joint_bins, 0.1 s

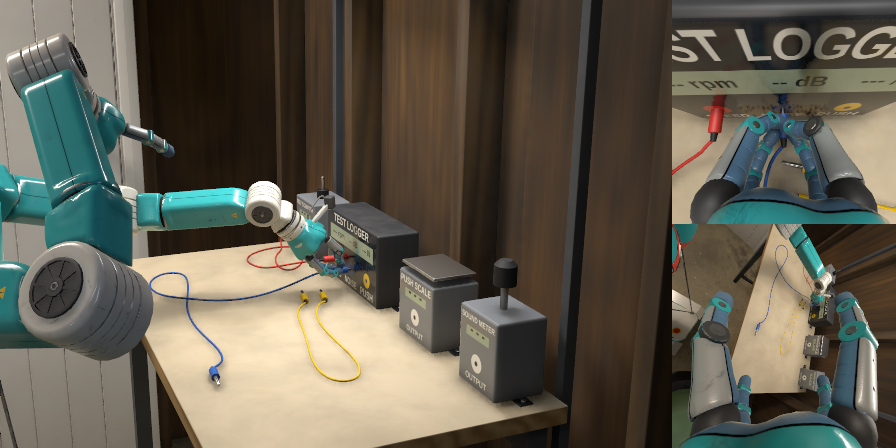R joints 84 55 -17 127 105 -82 104, 320 -81 397, 26 74 -62, 97 -18 18, 126, tips 0 -73 123, 72 0 123, 0 72 123, -72 0 123. L joints 57 47 -36 60 -139 53 -15, 730 431 57, 73 12 -68, 59 -62 52, 3, tips 0 1 120, 6 0 122, 0 -15 121, -14 0 121. Torso joints 382. Base. Camera 375 -1260 632, 19 94 -27, 98 -20 0

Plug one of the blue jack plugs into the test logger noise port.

128 128 128 128 128 128 128 255 128 128 128 128 128 128 128 128 128 128 128 128 130 127 128 124 129 127 126 0 128 128 128 128 128 128 128 128 128 128 128 128 128 128 128 128
